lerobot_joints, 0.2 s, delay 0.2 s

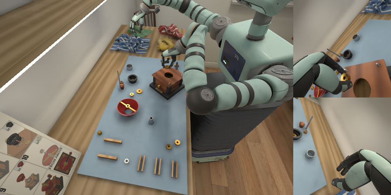R joints 80 85 -44 99 113 -88 47, 570 -321 202, -1 0 -100, 97 26 -1, 17, tips 12 24 105, 18 54 105, 3 54 105. L joints 96 34 -53 120 108 -132 127, 440 -23 155, 1 2 -100, -96 29 -1, 8, tips 13 -25 104, 13 -53 105, 5 -38 53. Torso joints 179. Camera 598 555 594, -6 -65 -76, -100 9 0
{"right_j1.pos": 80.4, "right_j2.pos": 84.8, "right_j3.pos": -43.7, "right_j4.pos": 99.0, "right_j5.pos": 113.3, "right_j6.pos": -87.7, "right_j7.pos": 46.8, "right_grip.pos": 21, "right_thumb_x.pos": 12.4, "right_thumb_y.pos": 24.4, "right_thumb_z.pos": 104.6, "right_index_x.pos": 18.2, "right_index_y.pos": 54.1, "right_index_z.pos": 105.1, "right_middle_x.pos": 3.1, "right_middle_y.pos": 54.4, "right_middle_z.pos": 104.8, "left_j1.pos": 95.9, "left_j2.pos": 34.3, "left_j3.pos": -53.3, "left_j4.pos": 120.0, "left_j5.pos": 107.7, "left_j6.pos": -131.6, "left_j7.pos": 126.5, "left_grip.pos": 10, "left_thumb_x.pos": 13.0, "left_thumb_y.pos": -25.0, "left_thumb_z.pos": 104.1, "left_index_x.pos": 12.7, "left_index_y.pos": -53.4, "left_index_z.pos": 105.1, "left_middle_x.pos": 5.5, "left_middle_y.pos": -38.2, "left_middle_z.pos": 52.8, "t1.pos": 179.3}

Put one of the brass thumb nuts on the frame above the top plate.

{"right_j1.pos": 80.6, "right_j2.pos": 84.7, "right_j3.pos": -43.7, "right_j4.pos": 99.0, "right_j5.pos": 113.3, "right_j6.pos": -87.9, "right_j7.pos": 47.0, "right_grip.pos": 22, "right_thumb_x.pos": 12.5, "right_thumb_y.pos": 24.3, "right_thumb_z.pos": 104.6, "right_index_x.pos": 18.2, "right_index_y.pos": 54.5, "right_index_z.pos": 105.1, "right_middle_x.pos": 3.1, "right_middle_y.pos": 54.5, "right_middle_z.pos": 104.8, "left_j1.pos": 100.4, "left_j2.pos": 23.5, "left_j3.pos": -59.2, "left_j4.pos": 114.2, "left_j5.pos": 104.7, "left_j6.pos": -131.2, "left_j7.pos": 133.2, "left_grip.pos": 0, "left_thumb_x.pos": 14.0, "left_thumb_y.pos": -36.0, "left_thumb_z.pos": 101.1, "left_index_x.pos": 14.4, "left_index_y.pos": -43.9, "left_index_z.pos": 102.2, "left_middle_x.pos": 5.5, "left_middle_y.pos": -38.2, "left_middle_z.pos": 52.7, "t1.pos": 178.8}
